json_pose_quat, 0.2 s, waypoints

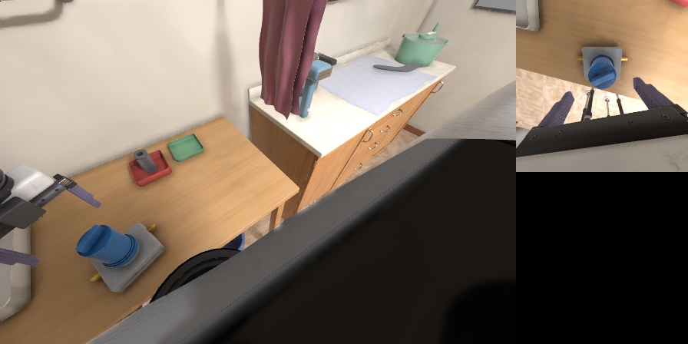R 530 216 237, 0 0 -100, 58 -82 0, 108. Base. Camera 234 -39 562, 53 -32 -79, -52 -85 0
{"arm": {"position": [0.530, 0.216, 0.237], "rotation": [0.000, 0.953, 0.303, -0.001], "gripper": 0.108}, "base": [0.000, 0.000, 0.000]}

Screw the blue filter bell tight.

{"done": true}
